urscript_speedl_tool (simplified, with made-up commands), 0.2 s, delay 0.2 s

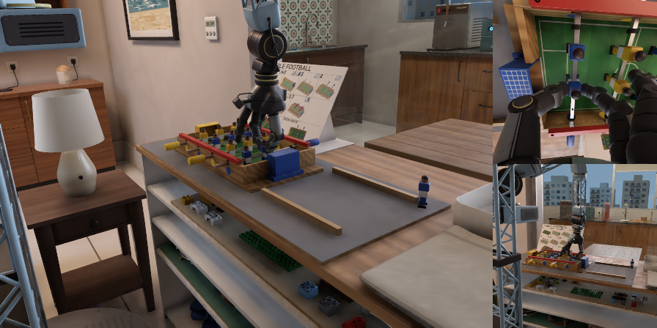R 34 330 1120, -6 99 10, -52 -11 84, 15, tips 0 -21 175, 30 95 176, 0 17 177, -30 95 176. Base. Camera 420, -2 32 95, 100 6 0

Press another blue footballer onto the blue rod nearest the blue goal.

speedl(in_tool([0.000, -0.002, 0.018, 0.00, 0.00, 0.00]), a=5)
rq_move(255)
set_thumb([0.000, 0.000, 0.000])
set_index([0.000, 0.000, 0.000])
set_middle([0.000, 0.000, 0.000])
set_ring([0.000, 0.000, 0.000])
set_base([0.000, 0.000, 0.00])
